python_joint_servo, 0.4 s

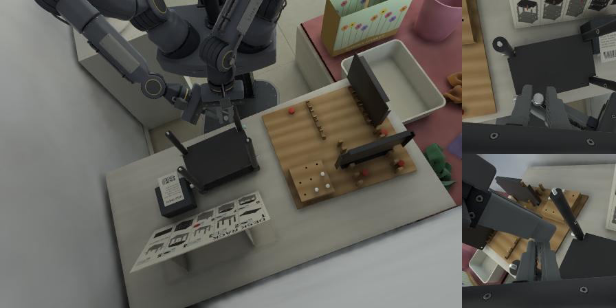R joints -5 35 17 114 64 22 89, 441 78 299, 18 81 -56, 78 -46 -42, 5. L joints -20 21 5 106 -30 48 -132, 460 88 325, 27 -8 -96, 12 -99 11, 17. Torso joints 581. Base. Camera 853 252 1092, -34 -17 -93, -5 98 -17
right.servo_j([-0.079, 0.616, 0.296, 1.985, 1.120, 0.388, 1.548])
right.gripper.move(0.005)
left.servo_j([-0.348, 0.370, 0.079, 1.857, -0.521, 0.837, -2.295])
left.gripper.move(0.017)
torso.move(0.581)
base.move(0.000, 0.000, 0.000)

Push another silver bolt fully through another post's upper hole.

right.gripper.move(0.000)
left.servo_j([-0.343, 0.369, 0.083, 1.827, -0.511, 0.865, -2.310])
left.gripper.move(0.026)
